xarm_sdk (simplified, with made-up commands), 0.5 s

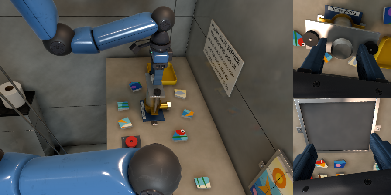R 329 -324 197, 0 0 -100, 0 100 0, 94. L 511 155 186, -1 0 -100, 16 99 0, 54. Base. Camera 252 -473 722, 25 68 -69, 96 -29 6
right.set_servo_cartesian([328.6, -324.3, 197.3, 180.0, 0.0, -180.0])
right.set_gripper_position(850)
left.set_servo_cartesian([510.6, 154.6, 185.6, 180.0, -0.6, 170.8])
left.set_gripper_position(484)
base.move(0.0, 0.0, 0.0)

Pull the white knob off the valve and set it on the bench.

right.set_servo_cartesian([327.4, -324.2, 197.8, 180.0, 0.1, -180.0])
left.set_servo_cartesian([510.2, 154.4, 182.6, 180.0, -0.4, 170.8])
left.set_gripper_position(216)
base.move(-0.3, -0.1, 0.0)
